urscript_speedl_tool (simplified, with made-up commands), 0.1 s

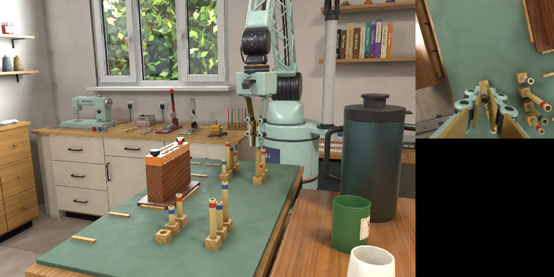R 166 274 1264, 0 100 0, -74 0 67, 14. Base. Camera 453, -1 20 98, 100 3 0

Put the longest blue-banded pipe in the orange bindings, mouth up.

speedl(in_tool([0.000, 0.000, -0.045, 0.00, 0.00, 0.00]), a=5)
rq_move(244)
set_base([0.000, 0.000, 0.00])
